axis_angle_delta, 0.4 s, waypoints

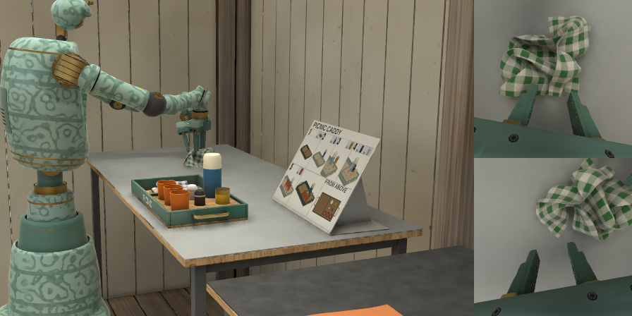R 596 -69 88, 2 11 -99, 76 64 8, 41. L 625 84 59, 5 -42 -91, -88 41 -24, 44. Base. Camera -322 -2605 556, 39 90 -19, 92 -39 0

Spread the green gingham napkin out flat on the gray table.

right position: 0.1 1.5 -3.7; rotation: -0.24 -0.10 0.97 27.4; gripper: 3.8
left position: 0.0 -0.1 -0.1; rotation: 0.11 -0.45 -0.88 0.2
